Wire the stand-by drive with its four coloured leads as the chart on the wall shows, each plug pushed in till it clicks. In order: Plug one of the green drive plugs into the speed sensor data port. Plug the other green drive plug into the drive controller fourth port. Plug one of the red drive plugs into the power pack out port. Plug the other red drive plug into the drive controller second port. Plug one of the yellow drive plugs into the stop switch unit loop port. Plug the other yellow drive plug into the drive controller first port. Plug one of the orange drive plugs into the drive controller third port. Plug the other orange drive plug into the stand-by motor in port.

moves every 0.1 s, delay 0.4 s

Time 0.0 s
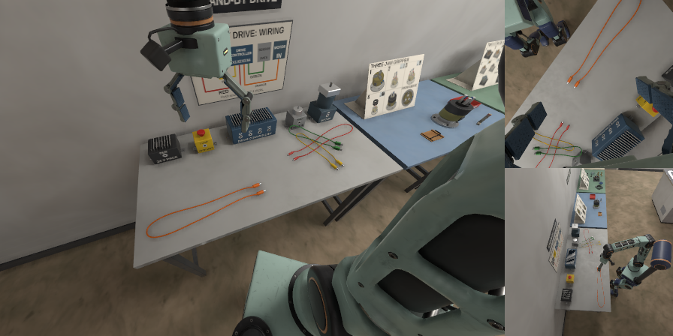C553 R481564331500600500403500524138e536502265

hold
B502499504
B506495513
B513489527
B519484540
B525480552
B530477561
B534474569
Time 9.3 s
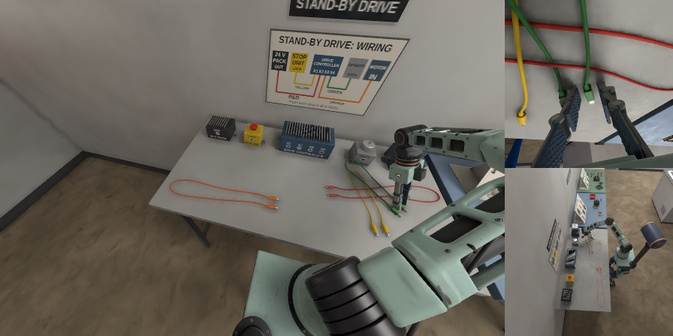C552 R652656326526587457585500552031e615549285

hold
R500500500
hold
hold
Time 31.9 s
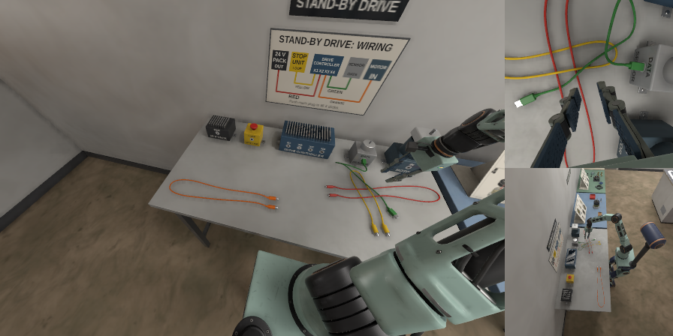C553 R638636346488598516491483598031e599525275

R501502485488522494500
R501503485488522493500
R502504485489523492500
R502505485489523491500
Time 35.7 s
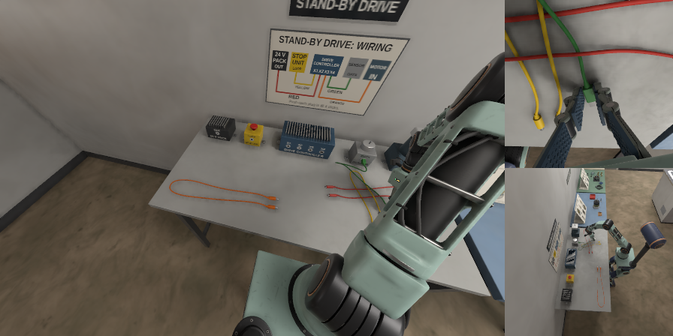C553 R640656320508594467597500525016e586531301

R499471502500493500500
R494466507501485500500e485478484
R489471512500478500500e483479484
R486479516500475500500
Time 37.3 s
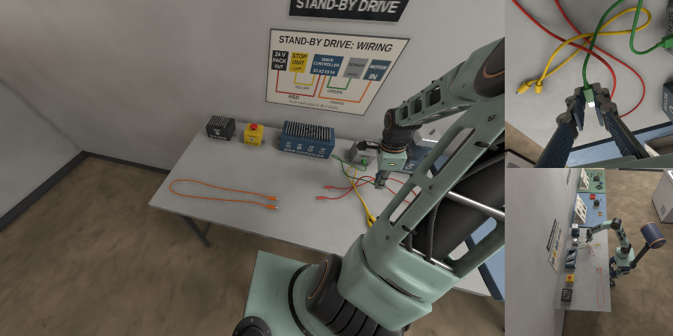C553 R624637339530595491529500596015e569514288

R483501518500473501500e506499493
R483501518500473501500
R484502518500473502500
R483503518501473502500
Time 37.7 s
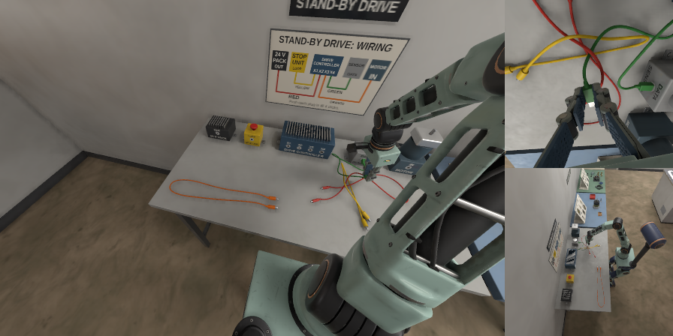C553 R617636347530595503489500599015e568512286

R484503518501473501500
R483504518500473501500
R483504518500473501500
R484503518500474500500
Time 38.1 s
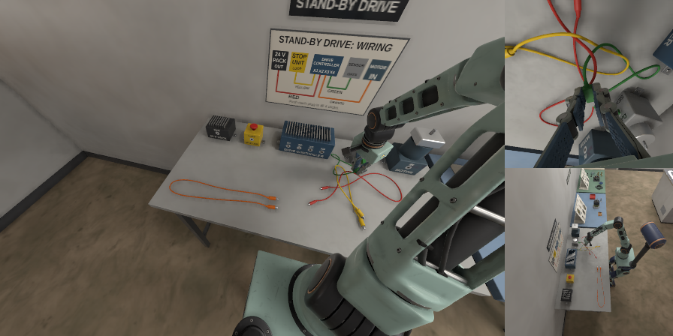C553 R609637355525596514451500587015e570512284

R484503518500474500500
R486503515500478501500
R490502512500483501500
R494501507500489500500
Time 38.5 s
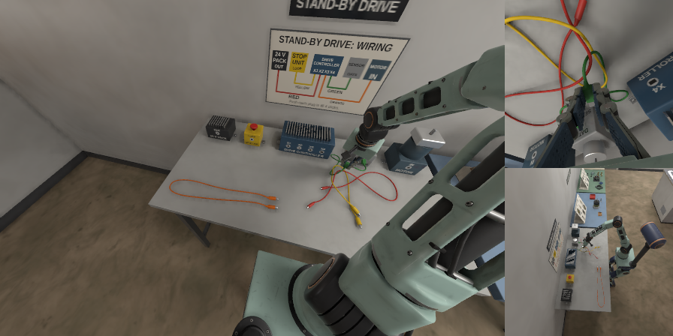C553 R602638363517596522420500560015e576514283

R496501504500493500500
R498501502
R500500500500499500500
R500500500
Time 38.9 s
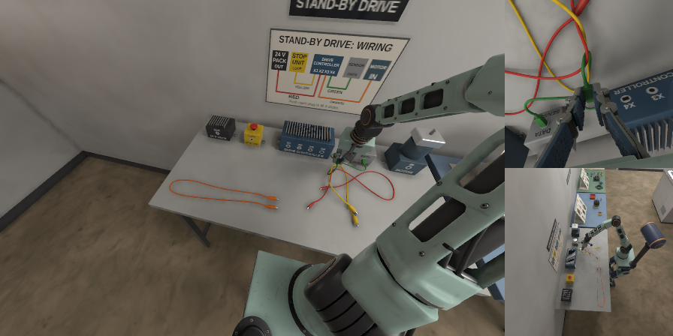C553 R596640369508596526405500531015e582517284

hold
R498500501
R489502505499500500500
R479505510498500500500
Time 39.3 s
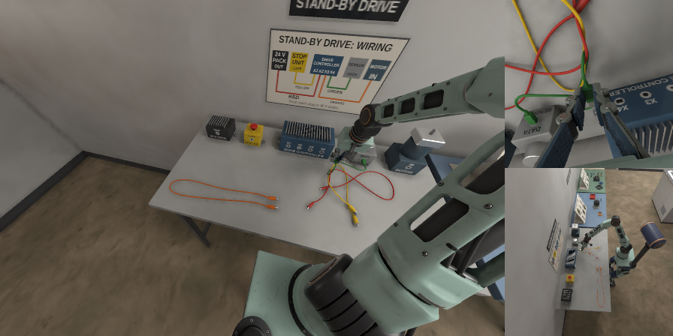C553 R595640370506596526403500525015e583518284

R475511515498500500500e496508520
R477516517
R486515515
R494510512500500500500
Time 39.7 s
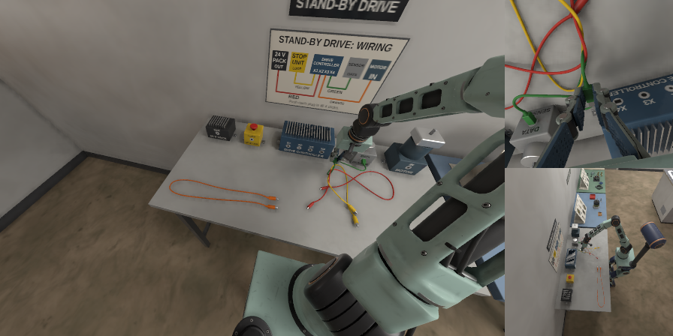C552 R593640371506596526403500525015e582518286

R500504510
R502502509
R503500509
R502499509501500500500
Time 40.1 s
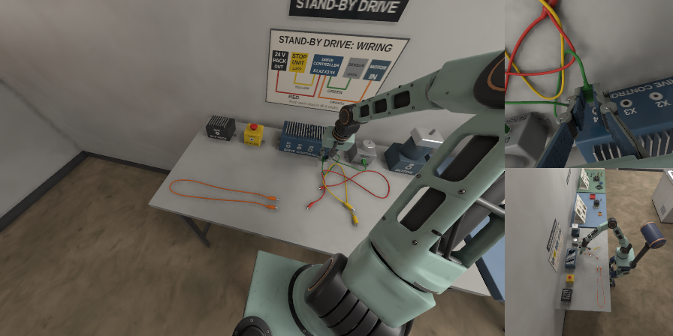C553 R585646378506597524403500525015e581522294

R501499509502500500500
R502499509
R502499511503499500500
R502498512
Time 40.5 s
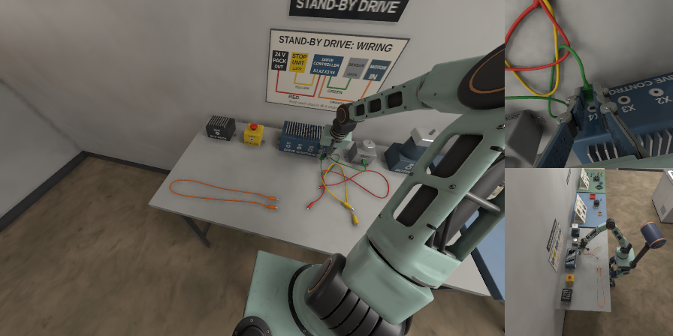C553 R585647382506597524403500525015e581525297

R502498515
R503498517504500499500
R502498514
R502498513
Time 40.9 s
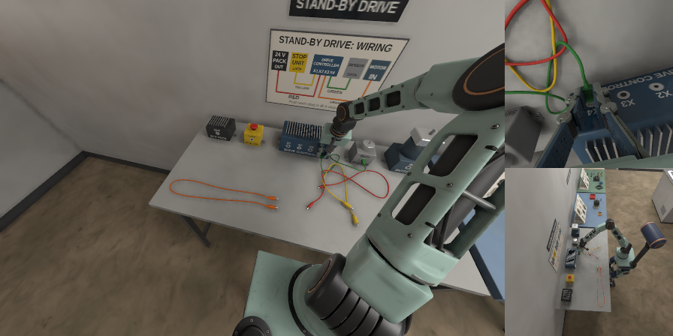C552 R586647385506597524403500524015e582526299

hold
hold
hold
R501499508502500500500
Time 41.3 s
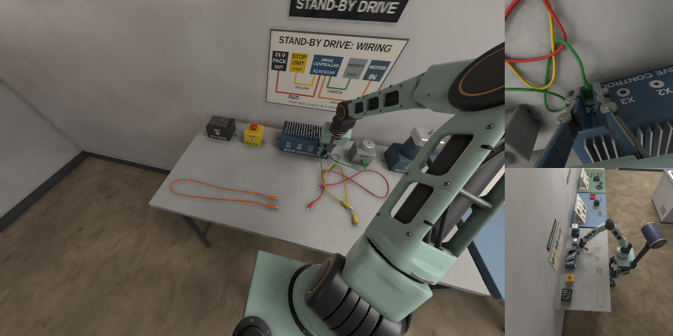C552 R586647386506597524403500524015e582527301

R500500503500500500500
R499500499
R499501497501500500500
hold
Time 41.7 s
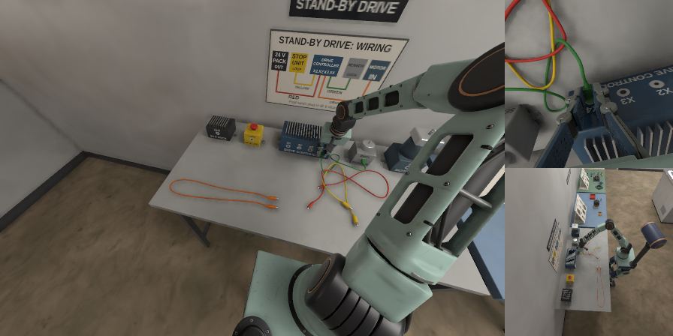C552 R586647386506597524403500524015e582527301

hold
R499501499499500501516
R499501500
R500500501
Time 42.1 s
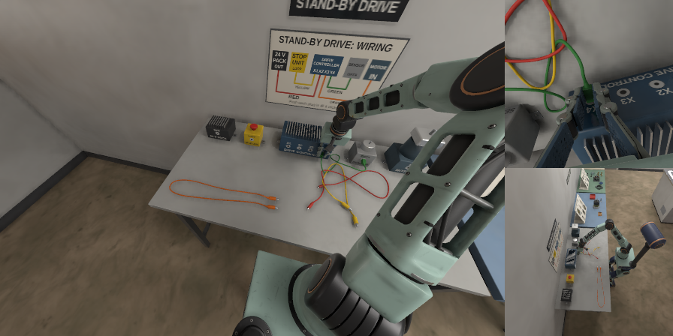C553 R586647385506597524403500524015e582526299

hold
hold
hold
hold
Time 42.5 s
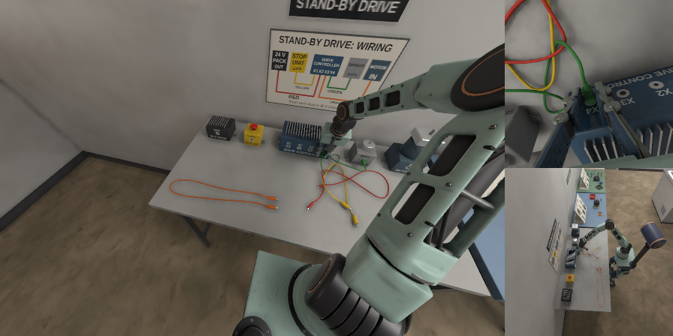C553 R586647385506597524403500524028e582527299

R499486497500499499500
R498474494500496499500
R496471488501488500500
R495478483501480500500
R494486480501475500500
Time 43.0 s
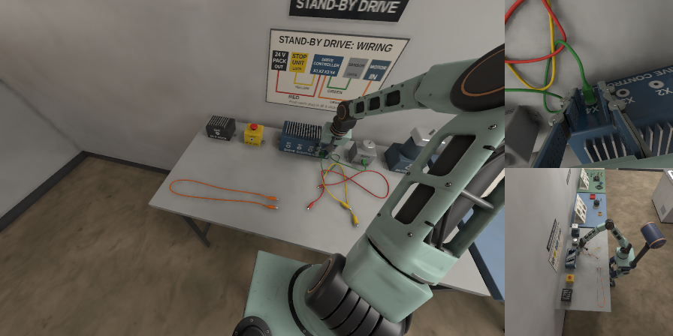C553 R586647385506597523403500524031e582527299

R493493480501474500500e520500475
R493498480501473501500e523504477
R493499480501473501500e522505479
R492498480501474501500e521506481
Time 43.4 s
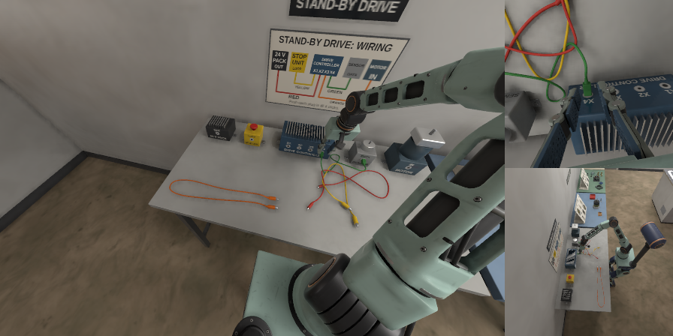C553 R584636380501597526400501503031e583521290

R492498479501474500500e521508481
R493499479501473501500e521510482
R493499479500473501500e521512484
R493499480500473501500
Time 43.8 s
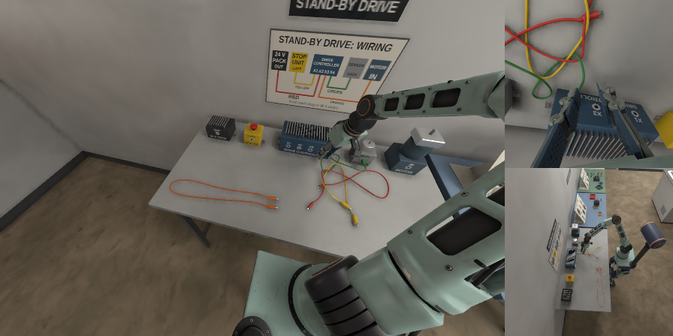C553 R580635371491596525407500464031e591521280

R493500480501473501500
R493501480501474501500
R492502479500474501500
R492502480500474501500
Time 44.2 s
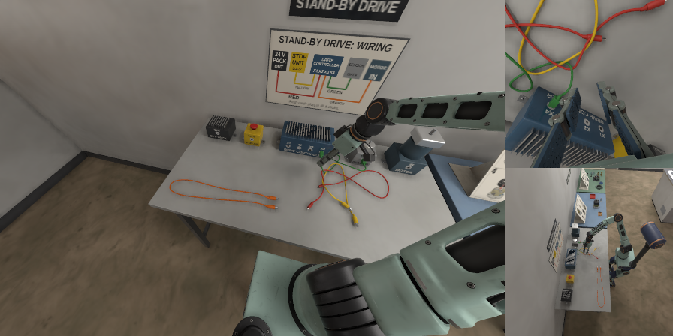C553 R577634361481596520428500430031e600524272

R493503480500473501500
R493504479500473501500
R493505479500474501500
R493505479500474501500e512516500
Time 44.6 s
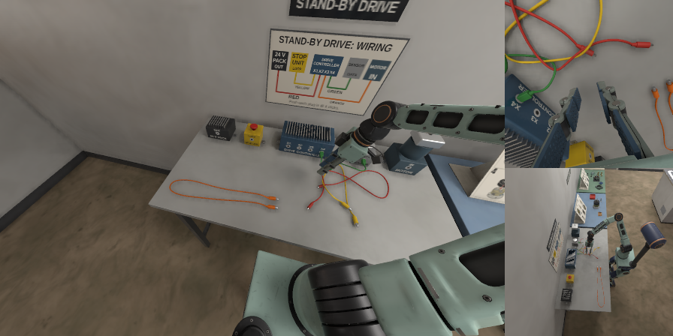C553 R574635352473595512461500408031e607530267

R492507479500473501500e512517502
R493508480500473501500e509515504
R493509480499474500500e507513506
R493510480499474500500
